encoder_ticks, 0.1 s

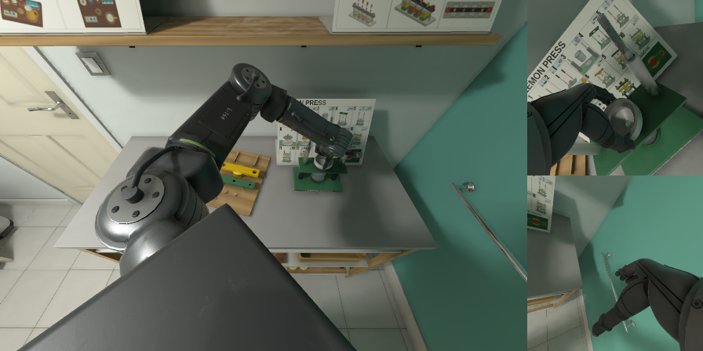R joints 132 57 -118 115 -97 68 -122, 520 -230 406, 0 0 -100, 100 0 0, 81, tips 13 -10 103, 18 89 104, 3 90 105, -11 90 102, -24 88 86. L joints 94 37 -123 87 54 -64 107, 608 253 139, 0 0 -100, -78 -62 0, 68, tips 13 0 104, 20 -80 106, 6 -80 105, -8 -35 48, -18 -34 44. Torso joints 818. Base. Head 48 52. Camera 105 56 661, 41 46 -79, 74 -67 0
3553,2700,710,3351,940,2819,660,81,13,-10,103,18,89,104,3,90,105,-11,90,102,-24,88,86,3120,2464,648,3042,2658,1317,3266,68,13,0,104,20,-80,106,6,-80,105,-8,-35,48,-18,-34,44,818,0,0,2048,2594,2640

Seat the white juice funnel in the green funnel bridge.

3553,2700,710,3351,940,2819,660,81,13,-10,103,18,89,104,3,90,105,-11,90,102,-24,88,86,3110,2460,648,3036,2650,1321,3271,53,13,-17,104,20,-73,106,5,-70,105,-8,-35,48,-18,-34,44,818,0,0,2048,2594,2640
